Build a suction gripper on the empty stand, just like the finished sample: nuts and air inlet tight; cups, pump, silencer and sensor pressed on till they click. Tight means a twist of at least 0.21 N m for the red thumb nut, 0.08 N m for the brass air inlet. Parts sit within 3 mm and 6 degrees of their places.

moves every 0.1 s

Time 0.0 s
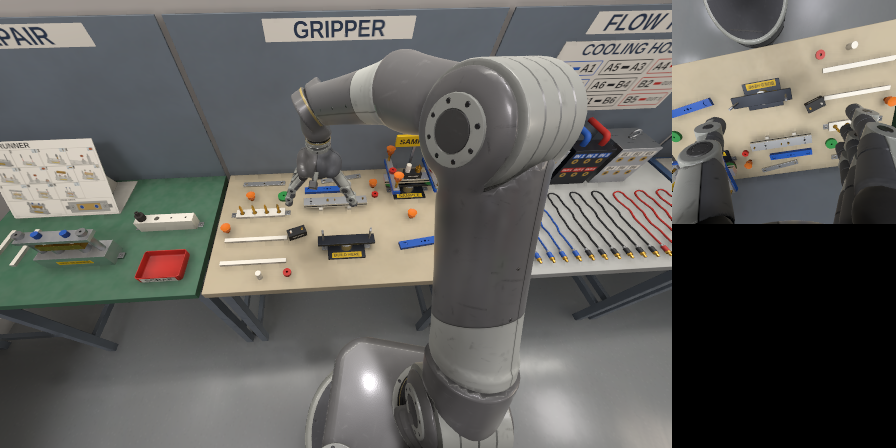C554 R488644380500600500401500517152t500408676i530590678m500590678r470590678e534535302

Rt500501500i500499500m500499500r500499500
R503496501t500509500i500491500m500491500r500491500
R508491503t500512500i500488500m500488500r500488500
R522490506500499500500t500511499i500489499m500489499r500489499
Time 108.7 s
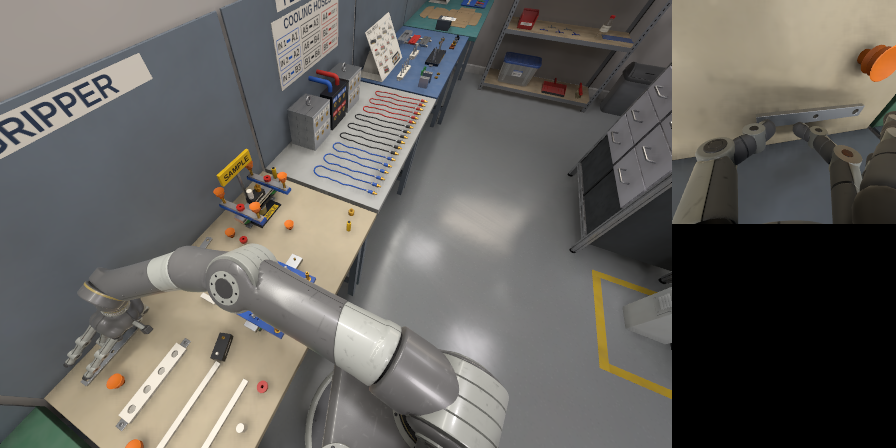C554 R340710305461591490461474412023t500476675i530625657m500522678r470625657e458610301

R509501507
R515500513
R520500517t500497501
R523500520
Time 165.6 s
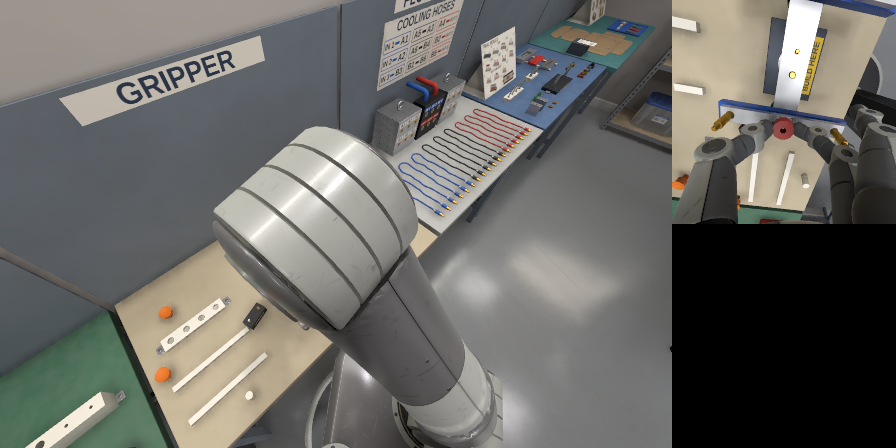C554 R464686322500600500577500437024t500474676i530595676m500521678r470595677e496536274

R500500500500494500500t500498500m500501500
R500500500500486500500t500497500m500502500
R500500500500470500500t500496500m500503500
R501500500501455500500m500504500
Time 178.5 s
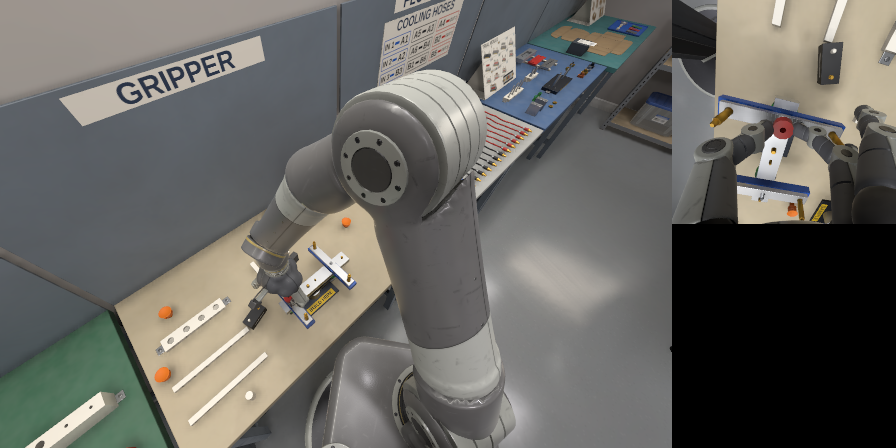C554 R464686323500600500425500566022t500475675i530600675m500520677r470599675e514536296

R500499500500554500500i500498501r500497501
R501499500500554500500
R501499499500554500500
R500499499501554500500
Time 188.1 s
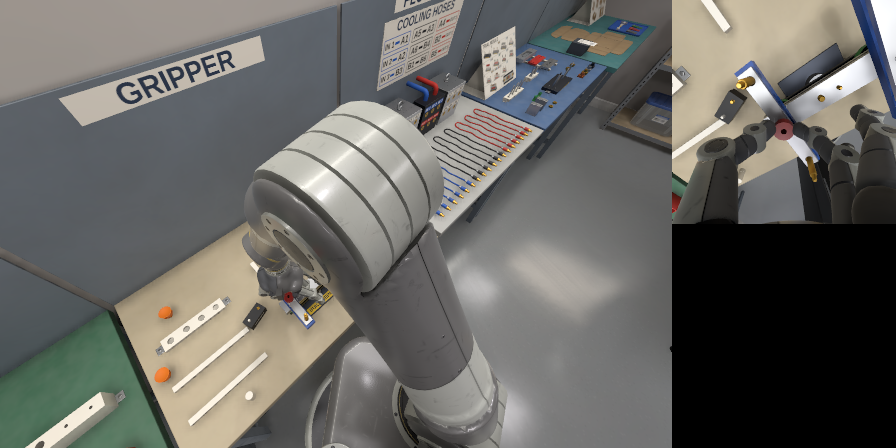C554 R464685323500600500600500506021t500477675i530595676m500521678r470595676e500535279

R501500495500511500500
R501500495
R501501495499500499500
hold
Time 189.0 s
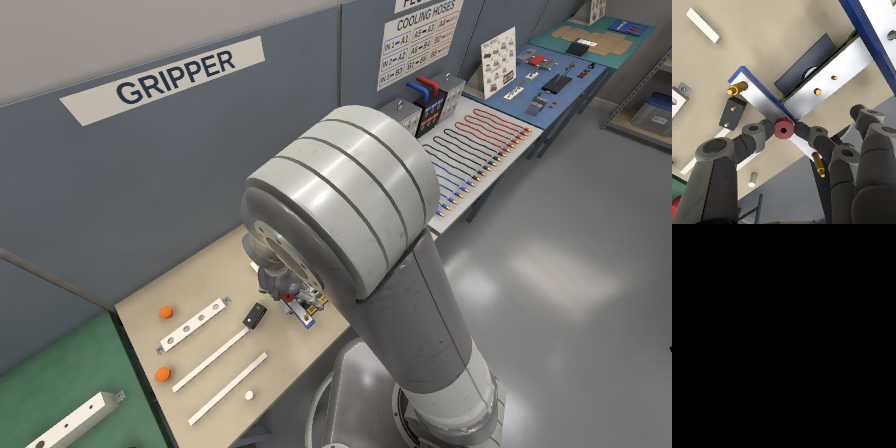C554 R464685323500600500600500496025t500475676i530595676m500523679r470595676e500535279

Rt500497500m500503499
Rt500492500i500510495m500509500r500510495
Rt500491500i500517491m500508500r500519489
Rt500494500i500517490r500520488
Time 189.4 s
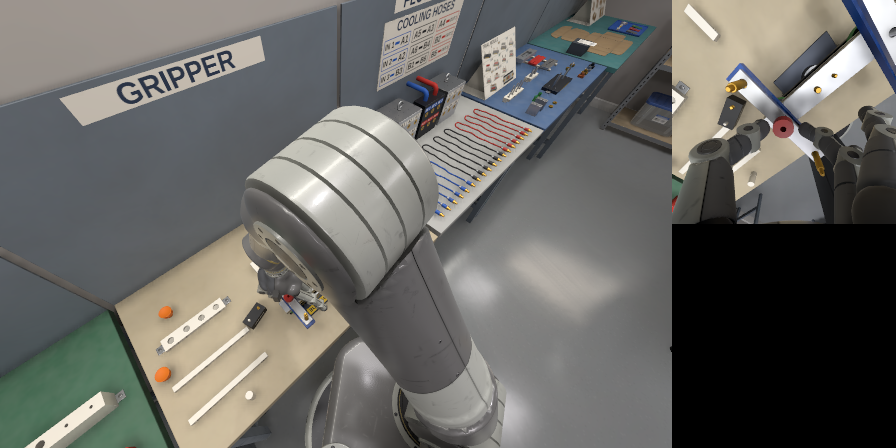C554 R464686322500600500600500496039t500468676i530603672m500530678r470603672e500535279

Ri500516489r500518488
Ri500513491r500512491
R500495500i500509493r500508494
R500487500500498500500i500506495
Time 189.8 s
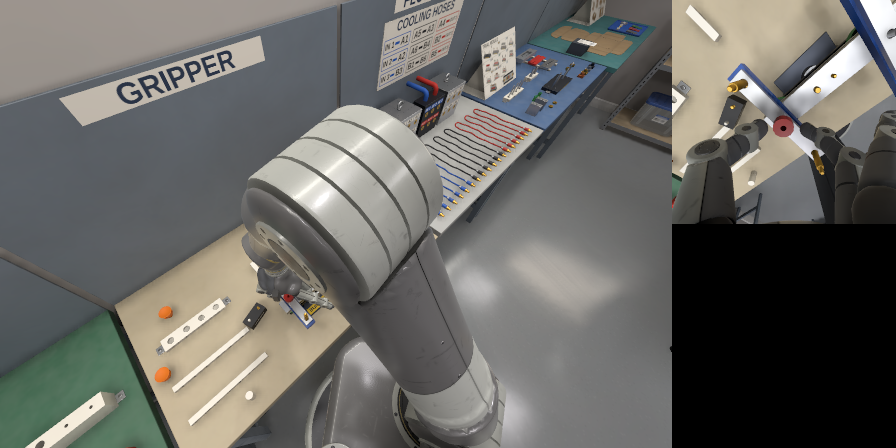C554 R464685322500600500600500496043t500466676i530622659m500532678r470622659e500535278

R500478506499490500500r500502498
R500470517497480500500i500503497
R499472529496471499500r500501499
R498483539495465498500r500503497
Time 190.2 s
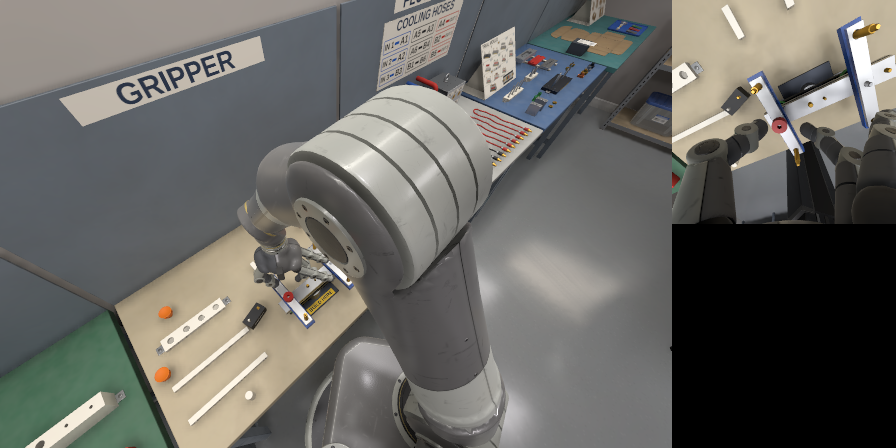C554 R464673331501600496595500531043t500466676i530619662m500532678r470621660e506532280

R497492544495461498500i500503497r500503497
R497497548495457497500i500503497r500504496
R498501548496455496500i500503497r500503497
R498504546496454495500i500507494
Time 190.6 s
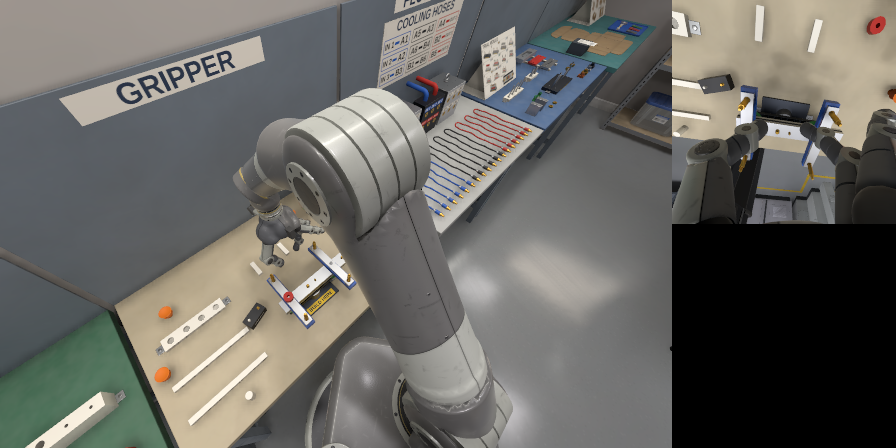C554 R463672349509599493563500577043t500466676i530617663m500532678r470621661e503540294

R497506545497453495500
R497508545499453495500i500508493r500503497
R499510543500453494500i500503497
R499513542501453494500
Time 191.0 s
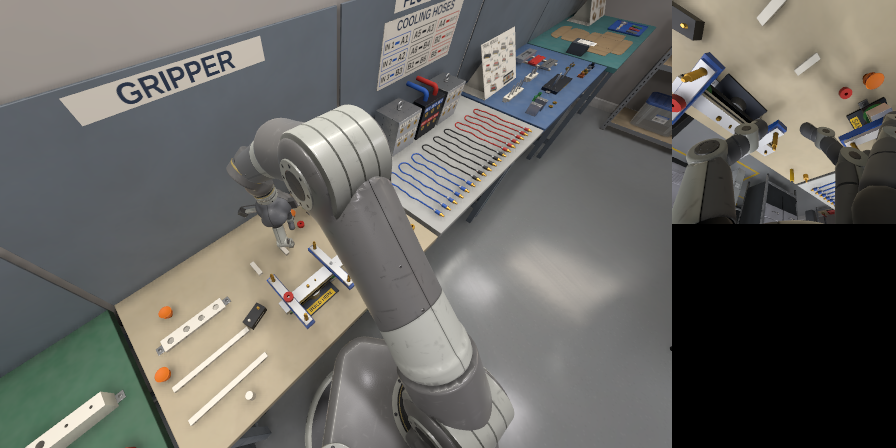C554 R463676371522598502488501599043t500466676i530625657m500532678r470619662e498550306

R498516541502453495500r500503497
R499520541504453495500
R500524540505453496500r500503497
R501531539505453496500r500503497
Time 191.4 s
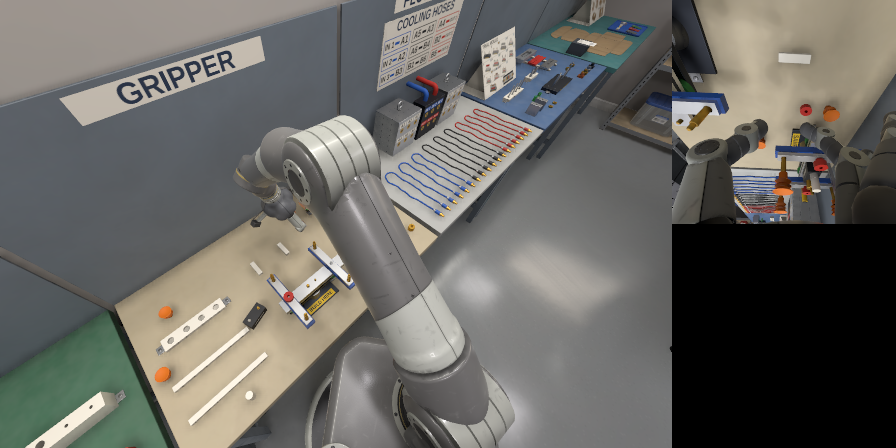C554 R462685390521595522426501567043t500466676i530625657m500532678r470617664e497557314

R502536536505455497500
R503540530506460499500
R503538523505468500500r500506495
R501530514504479501500r500506495
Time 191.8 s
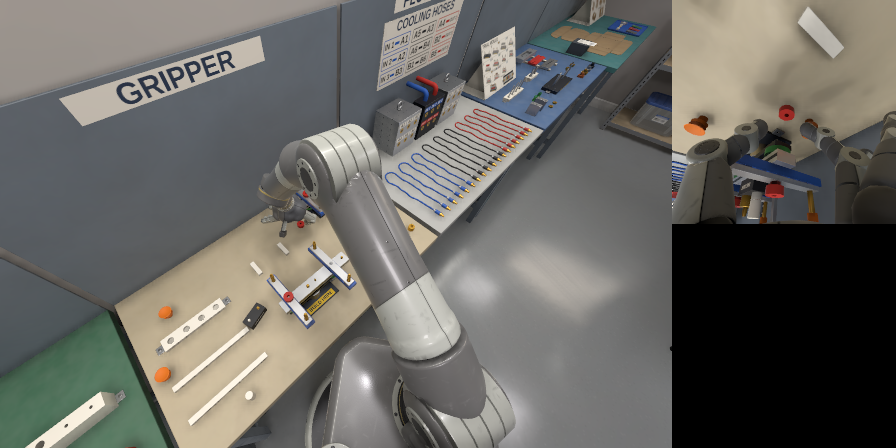C554 R463702403508593535402501519043t500466676i530625657m500532678r470617664e499566323

R500520508502488501500
R500509503501495501500r500505496
Rr500505496
R500500499r500505496
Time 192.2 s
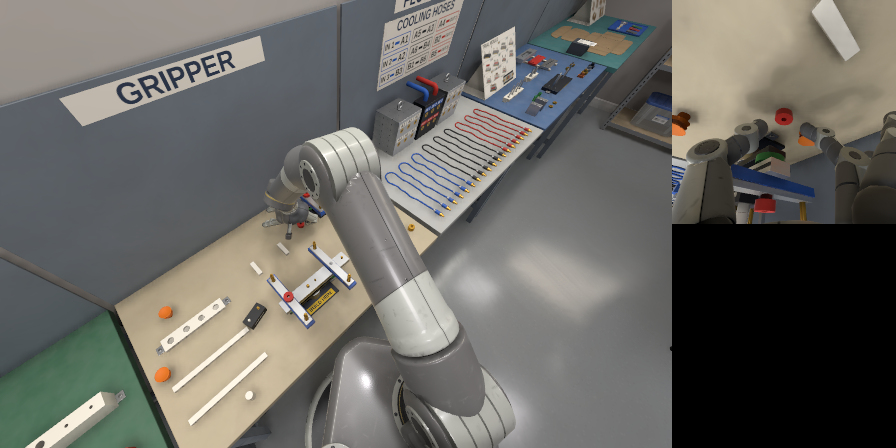C554 R463705405505593537401500512043t500466676i530625657m500532678r470621660e500569325

Rr500504496
hold
Rr500503497
Rr500503497
hold
R500501500
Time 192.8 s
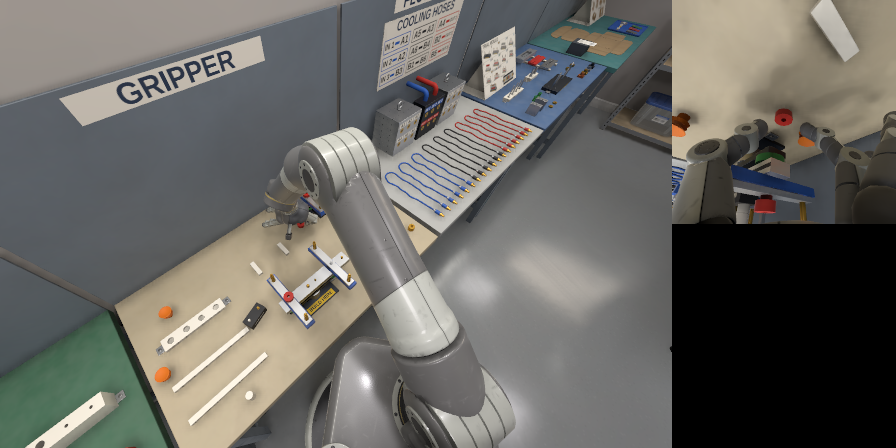C554 R463706404505593537401500512043t500466676i530625657m500532678r470621661e500569325

hold
Rr500503497
hold
R500503501
R501508503r500503497
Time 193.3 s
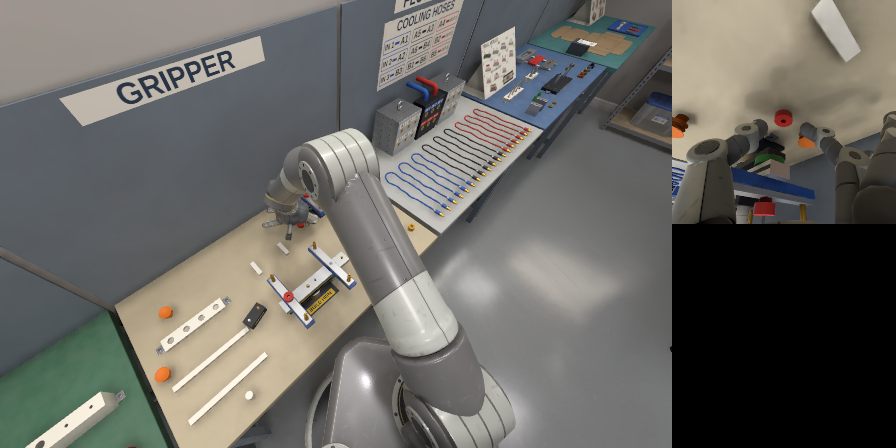C554 R463707405505593537401500512043t500466676i530625657m500532678r470619662e500569326

R501511504
R500511505r500503497
R500510504r500506494
R501509504
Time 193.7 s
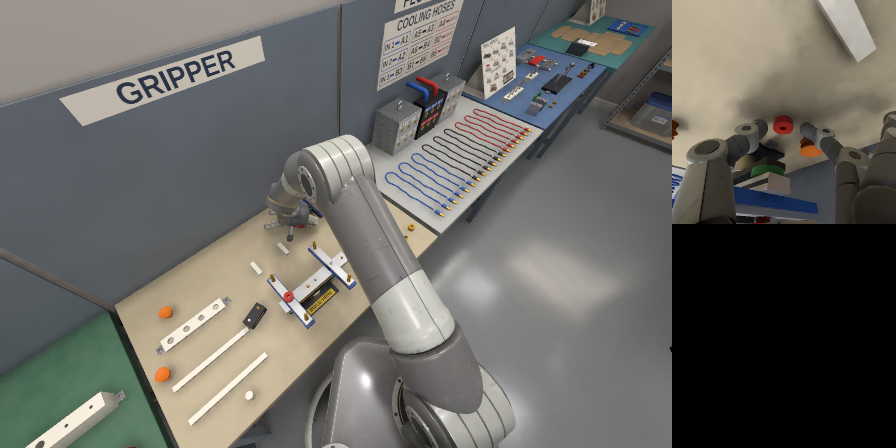C554 R463712407505593537401500512043t500466676i530625657m500532678r470618663e499573328

R500505503
hold
hold
hold
Rt500502500m500498500
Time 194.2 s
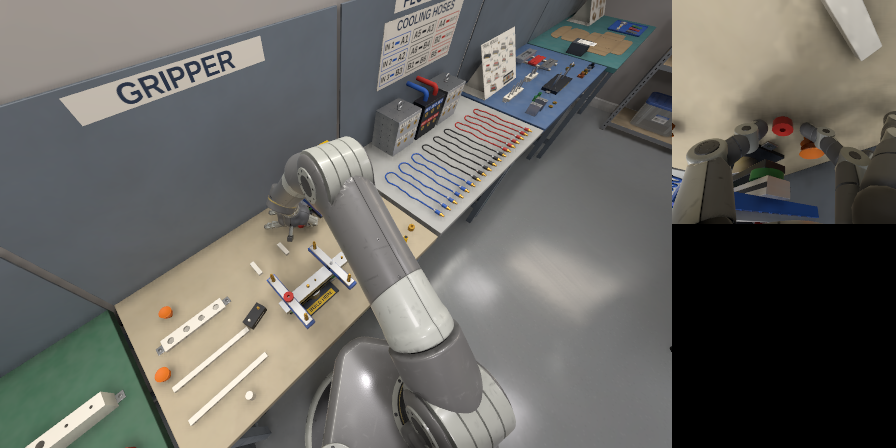C554 R463713407505593537401500512043t500466676i530625657m500532678r470619662e498575328

Rt500510500m500490500
Rt500502499i500499501m500496499
Rt500501500i500500501m500499500
Rt500505500m500495500
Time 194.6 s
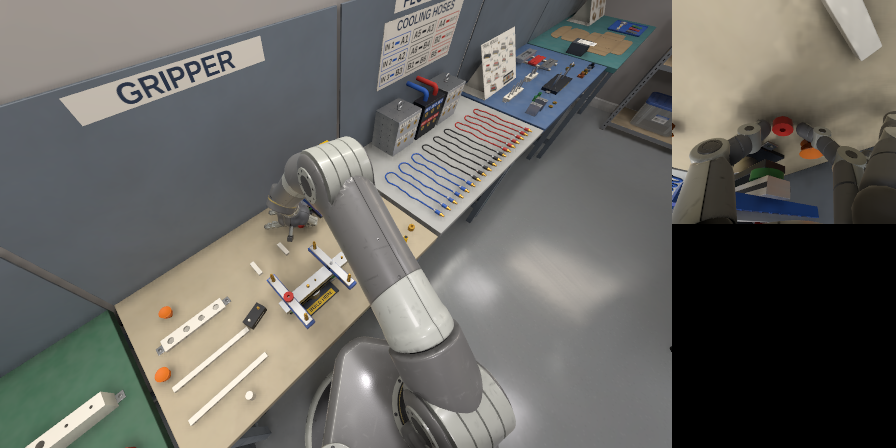C554 R463713407505593537401500512034t500470676i530625657m500527678r470619662e498575328

Rt500504500m500496500
Rt500505500m500495500
Rt500502500i500501499m500499500
Rt500503499i500500499m500494498r500505496
